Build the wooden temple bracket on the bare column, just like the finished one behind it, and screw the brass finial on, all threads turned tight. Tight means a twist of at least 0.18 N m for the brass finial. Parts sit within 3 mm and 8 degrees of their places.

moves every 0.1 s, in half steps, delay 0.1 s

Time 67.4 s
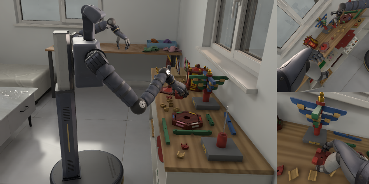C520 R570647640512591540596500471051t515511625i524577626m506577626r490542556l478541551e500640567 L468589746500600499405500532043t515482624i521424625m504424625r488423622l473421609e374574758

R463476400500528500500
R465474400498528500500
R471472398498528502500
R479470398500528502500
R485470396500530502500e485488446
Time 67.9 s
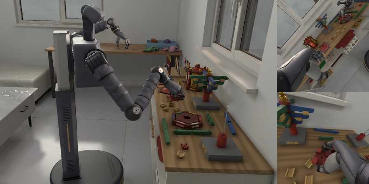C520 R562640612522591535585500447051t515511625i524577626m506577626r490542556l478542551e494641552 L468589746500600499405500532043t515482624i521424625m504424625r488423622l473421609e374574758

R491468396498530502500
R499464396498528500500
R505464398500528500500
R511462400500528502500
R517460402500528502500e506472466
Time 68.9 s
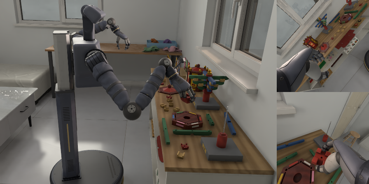C520 R571618558536591519545501411051t515511625i524577626m506577626r490542556l478542551e495628533 L468589746500600500405500532043t515482624i521424625m504424625r488423622l473421609e374574758

R545456415498528500500
R547456415498528498500e528454490
R547456413500528498500e528452492
R547458413500528500500e530452498
R545464419498528500500e530454504
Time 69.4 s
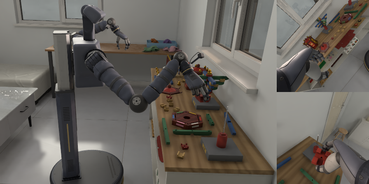C520 R584607533539591509520501402051t515511625i524577626m506577626r490542556l478542551e503615532 L468589746500600500405500532043t515482624i521424625m504424625r488423622l473421609e374574758

R529478452498518498500
R510492486
L498500500
hold
hold
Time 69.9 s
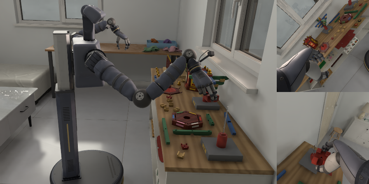C520 R588604527541591505512500401051t515511625i524577626m506577626r490542556l478542551e506611532 L468589746500600500405500532043t515482624i521424625m504424625r488423622l473421609e374574758

R500500500
R510492482500506500500
R529480448500516500500
R539480432500520500500
R533494440500516500500
R522502462500510500500
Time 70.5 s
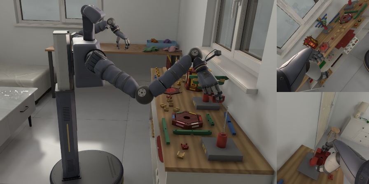C520 R594601516541591501501500400051t515511625i524577626m506577626r490542556l478542551e510605534 L468589746500600500405500532043t515482624i521424625m504424625r488423622l473421609e374574758

R508502484
hold
hold
hold
hold
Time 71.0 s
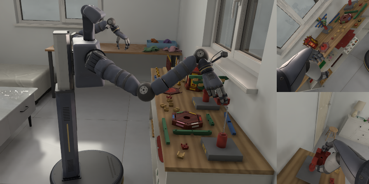C520 R596601513541591499498500400051t515511625i524577626m506577626r490542556l478542551e510604534 L468589746500600500405500532043t515482624i521424625m504424625r488423622l473421609e374574758

R520506498498498500500
R538514498
R540516500498498498500
R530512500
R514510500498500500500
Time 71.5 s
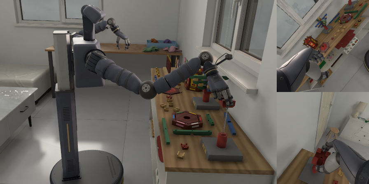C520 R604605512541591499500499400051t515511625i524577626m506577626r490542556l478542551e513602538 L468589746500600500405500532043t515482624i521424625m504424625r488423622l473421609e374574758

R504508498t500519497r500501500
R500510500
R498512500
hold
hold
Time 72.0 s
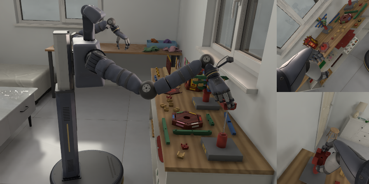C520 R604607512541591498500498400051t515511624i524577626m506577626r490543556l478542551e513603538 L468589746500600500405500532043t515482624i521424625m504424625r488423622l473421609e374574758

R500500500
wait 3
R500506500500502500500
R500512502500504500500
R500514502
R500512500
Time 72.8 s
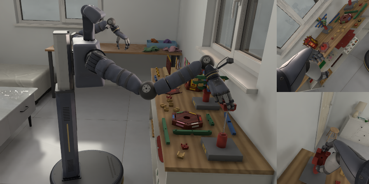C520 R604609512541591497498498400051t515511624i524577626m506577626r490543556l478542551e513604539 L468589746500600500405500532043t515482624i521424625m504424625r488423622l473421609e374574758

R500506500
Rt502519498
hold
R500500500
hold
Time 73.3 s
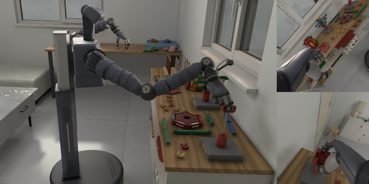C520 R604611512541591497498498400051t515511624i524577626m506577626r490543556l478542551e513604539 L468589746500600500405500532043t515482624i521424625m504424625r488423622l473421609e374574758

hold
hold
R500520500
R500544498500498500500
R500566498e480532490
R500576498e478534490
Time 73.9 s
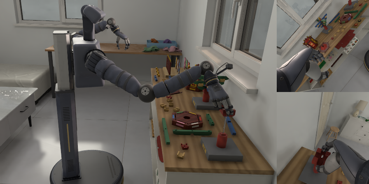C520 R605619512541591498499498400051t515511624i524577626m506577626r490543556l478542551e511608538 L468589746500600499405500532043t515482624i521424625m504424625r488423622l473421609e374574758

R500580500e478536496
R500578500e482532498
R500566502
R500554500
R498534500
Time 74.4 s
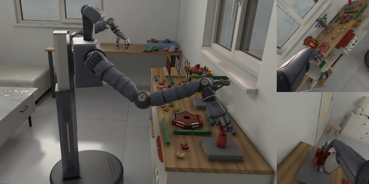C520 R604638512541591498499498400051t515511624i524577626m506577626r490543556l478542551e507616538 L468589746500600500405500532043t515482624i521424625m504424625r488423622l473421609e374574758

R500518500
R500508500
R500506500
R500502500500498500500
R500500500
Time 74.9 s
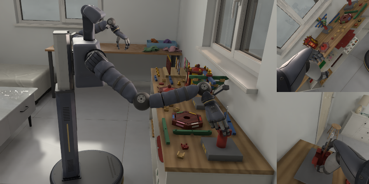C520 R604642512541591498499498400051t515511624i524577626m506577626r490543556l478542551e506618538 L468589746500600500405500532043t515482624i521424625m504424625r488423622l473421609e374574758

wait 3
R500500500t501509499i500495499m500495499
R500502500t500499500i500499500m500499500
Rt500499500i500502500m500502500
R500500500t500498500i500503500m500503500
Rt500497500i500504500m500504500
R500492500t500493500i500510500m500509500r500499502l500499501
R496470500500492500500i500511500m500511500r500500504l501498505
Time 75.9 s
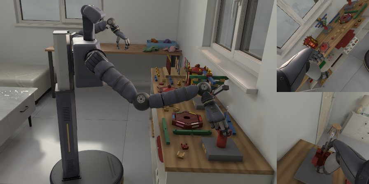C520 R604642512541591498500498400059t515507624i524581626m506581626r490543556l478542551e506617538 L468589746500600500405500532043t515482624i521424625m504424625r488423622l473421609e374574758

R492446498498484502500t500497500r500499504l500499503
R484438496498474504500r500497504l501498503
R474436494500466506500t500501500r500498504l501498503
R464442494500464506500r500499505
R458448493500462506500r500501503
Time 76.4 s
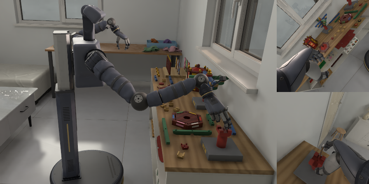C520 R600627512537593506522498402073t515503624i524591626m506591626r490540563l479539557e501615528 L468589746500600499405500532043t515482624i521424625m504424625r488423622l473421609e374574758

R452456493498462508500r500500502l500500501
R446462493498462508500r500500501l500500501
R442468493498462506500e443484445
R440472493498462506500l500501501e439482447
R438476493498464506500
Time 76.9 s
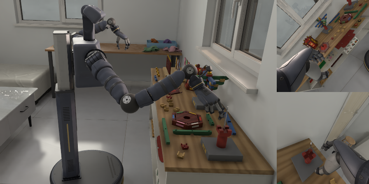C520 R585616510528595515555498416073t515503624i524591626m506591626r490540566l478538559e486611514 L468589746500600499405500532043t515482624i521424625m504424625r488423622l473421609e374574758

R438480495496464506500
R438484495496462504500
R436486495496462504500
R434490493496462506500
R434490495496462506500
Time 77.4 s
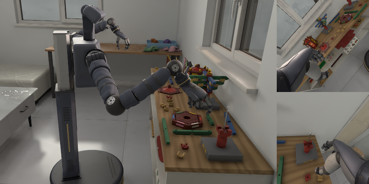C520 R567612509517597520581498441073t515503624i524591626m506591626r490540566l478539559e472613507 L468589746500600499405500532043t515482624i521424625m504424625r488423622l473421609e374574758

R436490497494462504500
R436490501494464504500
R436488505494464504500
R436486509494462504500
R436484513494462504500e480508498
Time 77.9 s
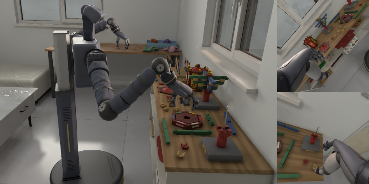C520 R549609509507598518596498473073t515503624i524591626m506591626r490540566l478539559e466619508 L468589746500600500405500532043t515482624i521424625m504424625r488423622l473421609e374574758

R438484517494462502500e470496488
R442482525494462502500e462486482
R444478533494462502500e464478480
R450476541494462502500e468474480
R459478547494462500500e472472482
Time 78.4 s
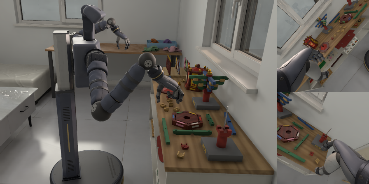C520 R532604515500599513600499509073t515503624i524591626m506591626r490540566l478539559e457616504 L468589746500600500405500532043t515482624i521424625m504424625r488423622l473421609e374574758

R467476552494464500500e478466482
R475476558496464500500e490468484
R483474562496462500500
R489474562496462498500
R491476562494462498500
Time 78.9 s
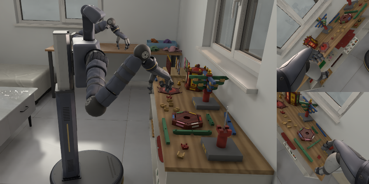C520 R524597530497600507590499543073t515503624i524591626m506591626r490540566l478539559e456607501 L468589746500600500405500532043t515482624i521424625m504424625r488423622l473421609e374574758

R489476564494462498500
R489476564496464496500
R491478564498466496500
R491482560498470498500
R493486554498478498500
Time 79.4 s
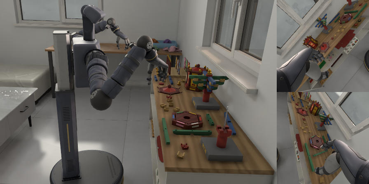C520 R522591548499600501570500571073t515503624i524591626m506591626r490540566l478539559e462598499 L468589746500600500405500532043t515482624i521424625m504424625r488423622l473421609e374574758

R494492532500488498500
hold
hold
hold
hold
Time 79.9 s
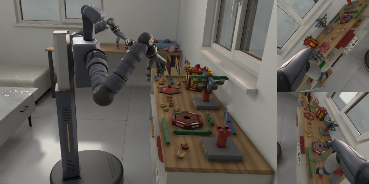C520 R521589553500600500564500577073t515503624i524591626m506591626r490540566l478539559e463596499 L468589746500600500405500532043t515482624i521424625m504424625r488423622l473421609e374574758

hold
B502500504
B509500514
B519500529
R506502504 L504502504 B529501544
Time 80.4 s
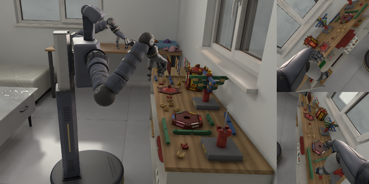C520 R524589557500600501562499578073t515503624i524591626m506591626r490540566l478539559e472596502 L466589748501600500405501530043t515482624i521424625m504424625r488423622l473421609e372574758

R510502506 B537502556
R506502506 L502502504 B543502564
B546503568
B547503571
B546503569
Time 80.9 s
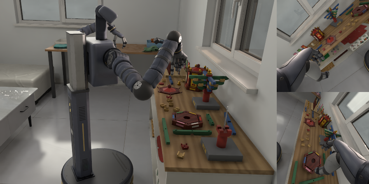C520 R559589593500600501543499590073t515503624i524591626m506591626r490540566l478539559e522596529 L458589766500600500400500507043t515482624i521424625m504424625r488423622l473421609e363574752

B543503563
B538502556
B530502544
B521501531
R496498494 L497498496 B511501516
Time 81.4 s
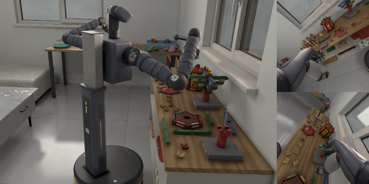C520 R582589634499600500522500597073t515503624i524591626m506591626r490540566l478539559e557596559 L447589780500600499401500485043t515482624i521424625m504424625r488423622l473421609e357574747

B503500509
R497498494 L500498496 B500500519
B500500537
R500500504 L496502503 B500500549
B500500550
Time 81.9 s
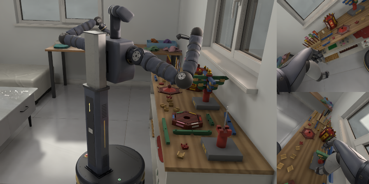C520 R584589645500600501514499599073t515503624i524591626m506591626r490540566l478539559e566596571 L436589780500600500403500477043t515482624i521424625m504424625r488423622l473421609e349574738

B500500540
B500500522
R501500496 L504498498
R502500497 L506498499
hold
